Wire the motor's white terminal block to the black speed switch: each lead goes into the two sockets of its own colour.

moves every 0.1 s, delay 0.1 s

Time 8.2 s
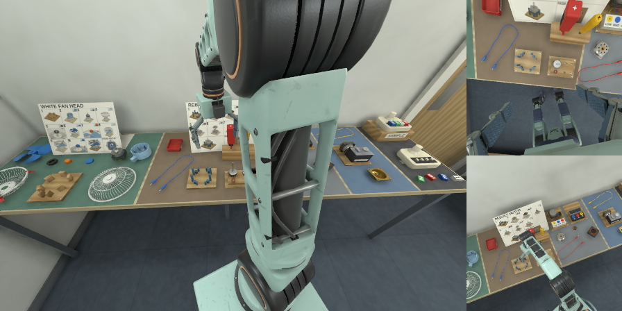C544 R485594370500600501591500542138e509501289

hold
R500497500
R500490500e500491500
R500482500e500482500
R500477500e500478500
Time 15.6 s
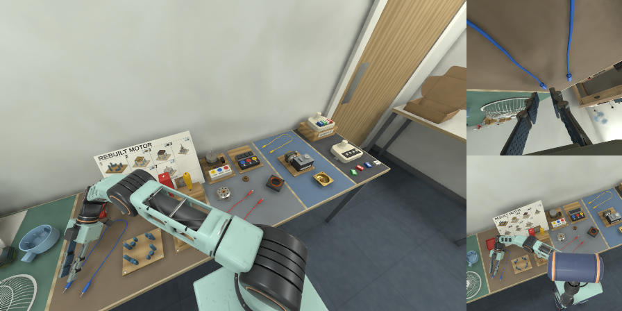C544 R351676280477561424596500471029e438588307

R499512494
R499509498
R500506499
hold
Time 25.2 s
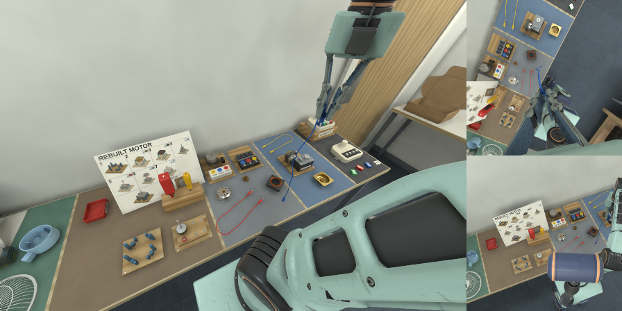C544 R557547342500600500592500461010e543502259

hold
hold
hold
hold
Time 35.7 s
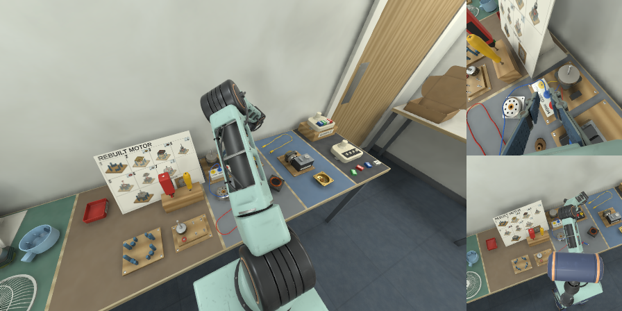C544 R487647406451587493486500599034e491541341

R526488473502506472500
R534501466502507468500e455482458
R539510462501507466500e450496461
R541513460500507465500e447510464
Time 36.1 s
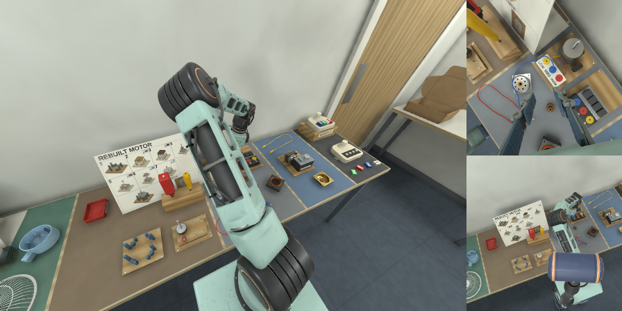C544 R501645392493600500496500600045e474532324

R542514460499506465500e444525468
R542514460498506465500e442540471
R543514460497507465500e443555474
R542514462497507466500e448568477
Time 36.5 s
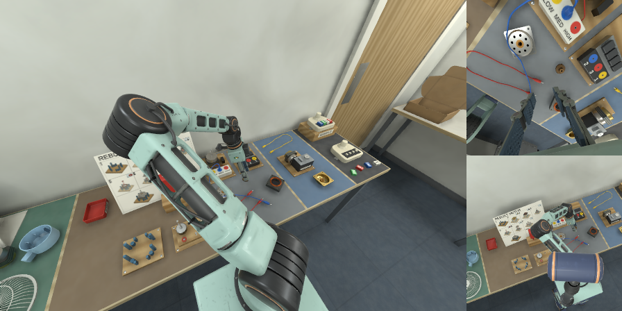C544 R518651375541591497507501600045e451546311

R542516463496506466500e455579480
R539518465496506468500e466582483
R531520472496505474500e480575489
R522523480497504481500e489562492
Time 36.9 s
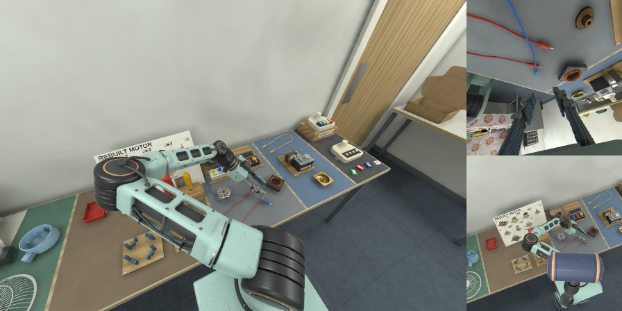C544 R534659361576564488516500599045e436578303

R511520490498502490500e496539498
R504515496499501496500
R501508499
hold
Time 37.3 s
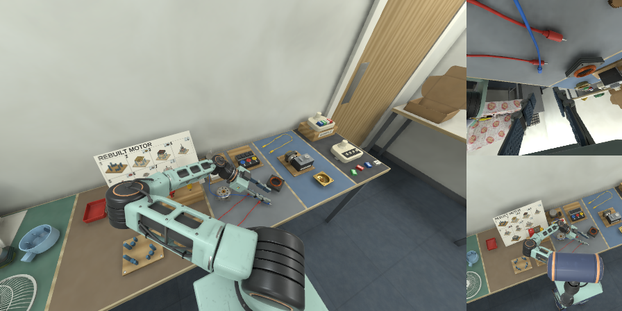C544 R537665358582556485518500598045e436590303

hold
hold
R498502502501502505500
R496506504503505510500
R494511505504508515500
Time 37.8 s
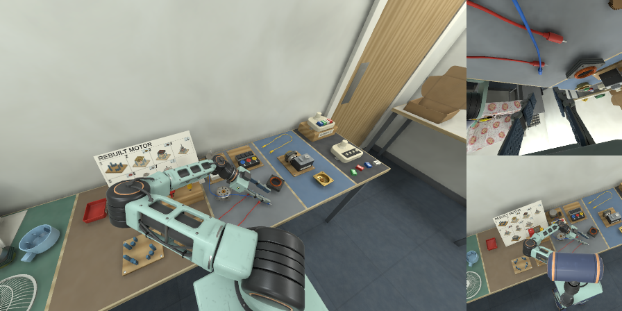C544 R537666359578560484520500598045e437585306

R494516504505509518481
R500520502504508515500e518478528
R507522499503505509500e514495522
R507522498501502504500
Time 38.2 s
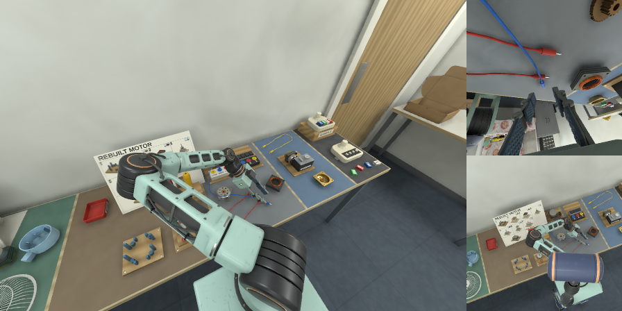C544 R536673360561576480532500595033e444577318

R506518498
R503512499
R501507500
hold
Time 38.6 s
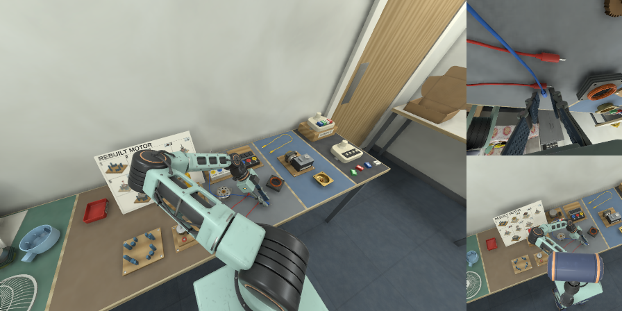C544 R538681360559578479532500595026e445580320

R500502499500500500474
hold
hold
hold
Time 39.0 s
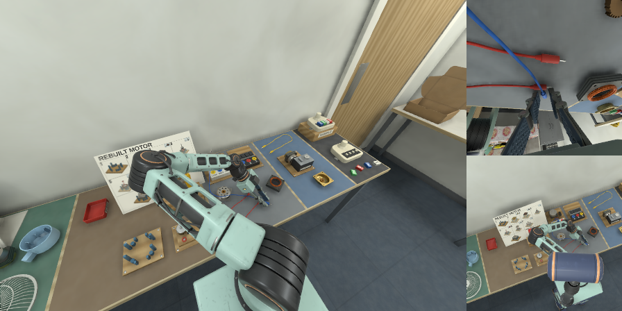C544 R538681360560578480532500595014e445580320

hold
hold
hold
hold
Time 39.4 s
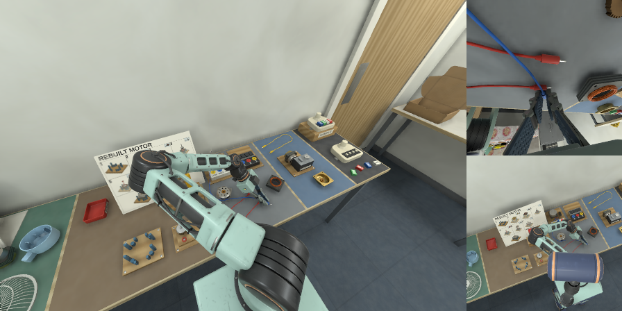C544 R538681360560578480532500595010e445580320

R500496499
R500489500500500501500
R498477505501498504500e503476498
R494467511502496509500e509458499
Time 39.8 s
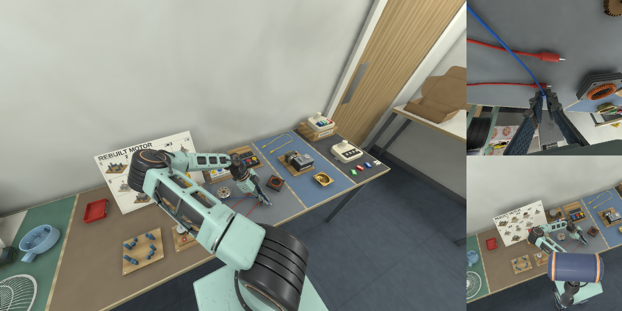C544 R538678360559579480532500595010e446574320

R490458519504494516500e523435503
R487454528505492523500e539420506
R485455537506490529500e557419510
R484461543505489531500e567434514
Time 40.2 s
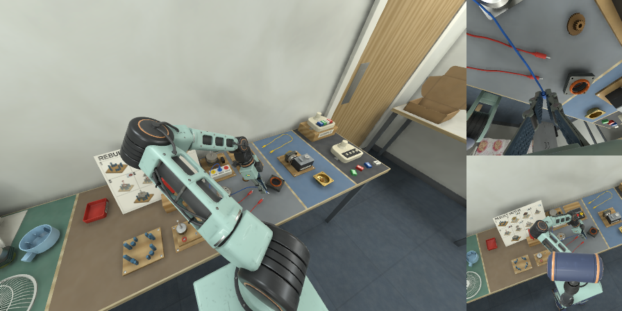C544 R533659369536593491521502598010e462543322

R484470549504488532500e572455521
R484480552504488533500e571478530
R483490557503488534500e569502540
R483498559502489534500e568524547
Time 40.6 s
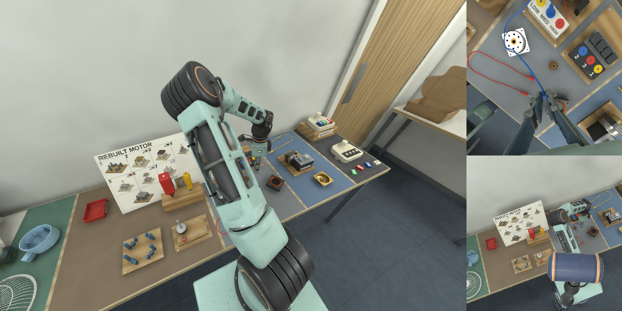C544 R526647391491600498503502600010e491533335

R484505557500490531500e563541547
R485509553499491528500e560553543
R486515545499492525500e557560535
R489522536499494521500e550566527
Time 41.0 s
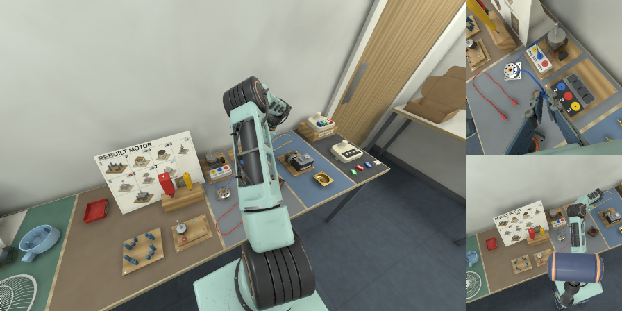C544 R520648414451587491486502599010e517554353

R492527524499496515500
R494531511500498508500
R496527503500500503500
R498520500
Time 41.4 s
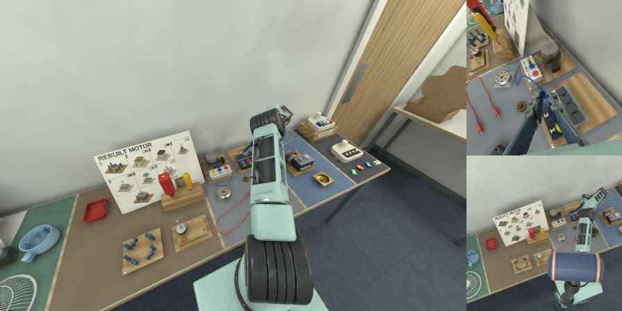C544 R517659423437576487479500598010e528573359

R499511499
hold
hold
hold
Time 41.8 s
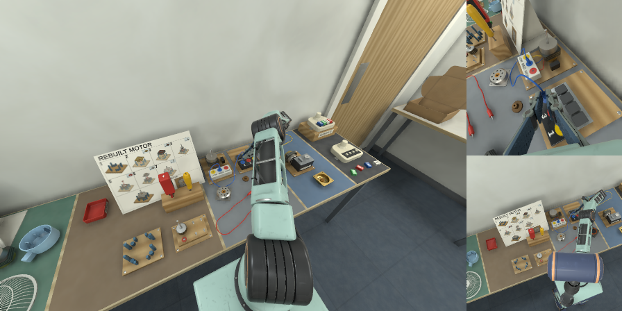C544 R517662423437576487480500598010e528574359

hold
hold
hold
R499501500
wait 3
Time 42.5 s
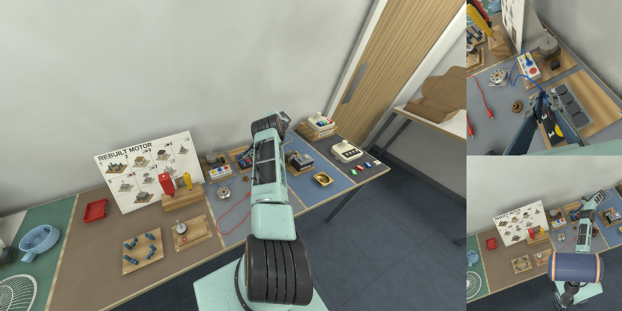C544 R517663423437576487480500598010e528575359

R499504499500500501500
R498507498500500502500
R499506499
R500503500
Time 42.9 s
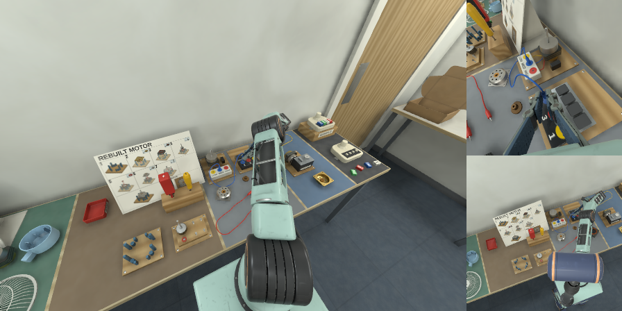C544 R516665423436575487480500598010e528576359

R500503500
R500505500
R500507500
R500508500
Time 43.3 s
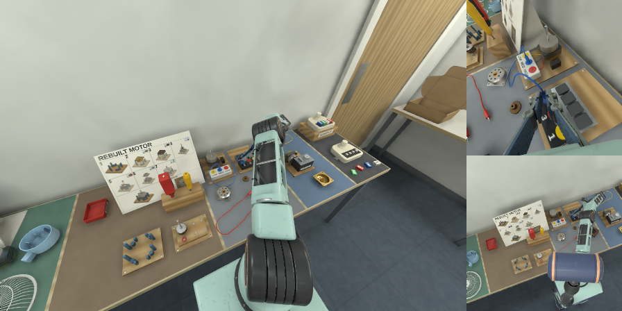C544 R516667423436575487480500598010e529578359

hold
hold
hold
R500506500
R500509500
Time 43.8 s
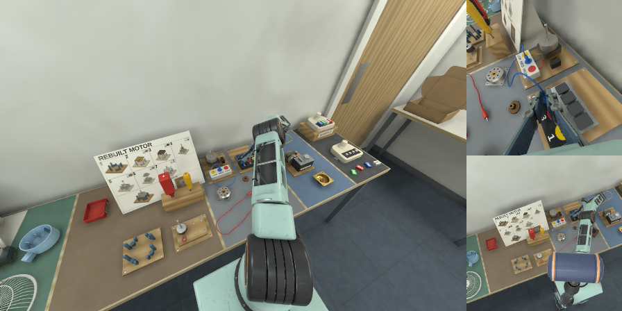C544 R516667423435575487480499598010e529579359

R500511500
R500512500
R500515500
R500516499
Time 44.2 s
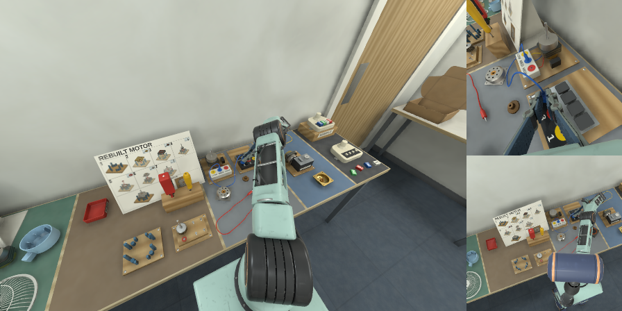C544 R516669423435575487479499598010e530581360

R500513499
hold
hold
R500514500
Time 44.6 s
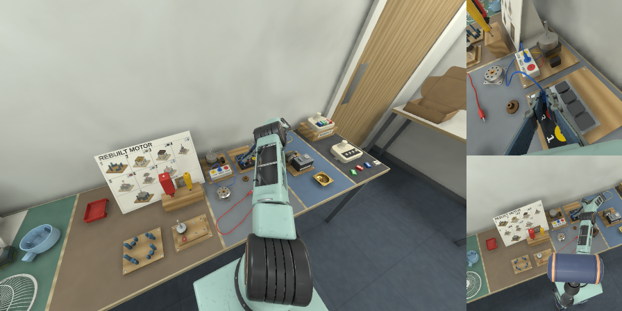C544 R516670424434574487479499598010e531581360

R500515500
hold
hold
R500511500
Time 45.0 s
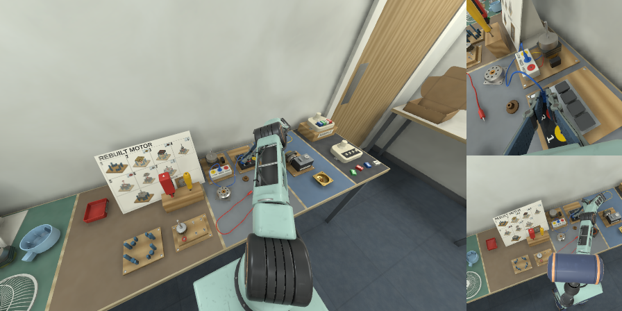C544 R516670424434574487479499598010e531582360

R500507500
R500502500
R500499500
R500498500
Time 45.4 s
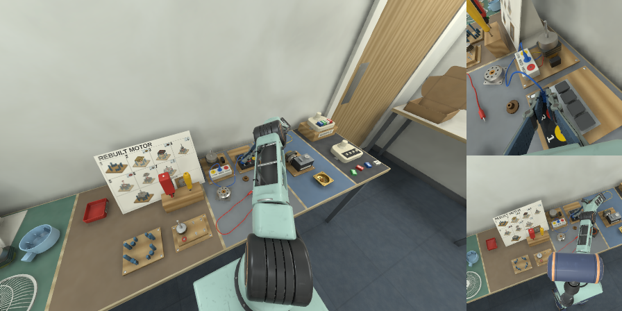C544 R516670423435575487480500598010e530580359

hold
hold
R501498500500500500513
hold
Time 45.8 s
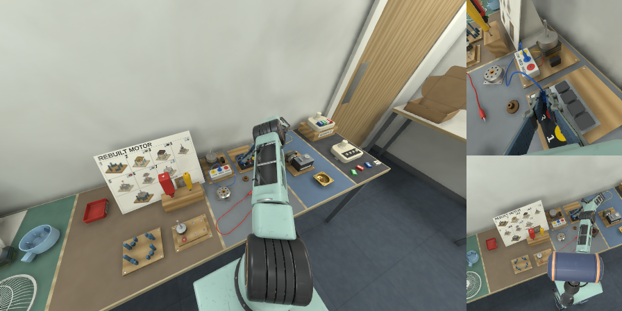C544 R516670423436575487480500598011e529579359

hold
R500501499
hold
hold
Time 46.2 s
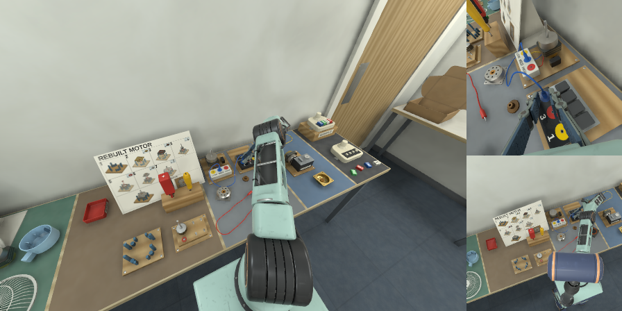C544 R516669423436575487480500598023e529579359

hold
R501495501
R502488501
R505477501e498487498
R506468501e497483497
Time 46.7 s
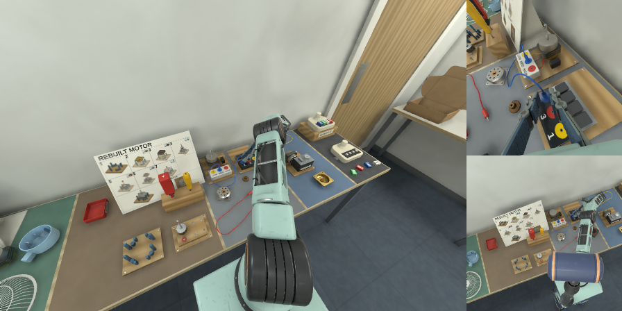C544 R517664423436575487480500598023e529576359

R505457502501499497500
R503450501502497492522
R500446499503494484500
R498448496505491477500
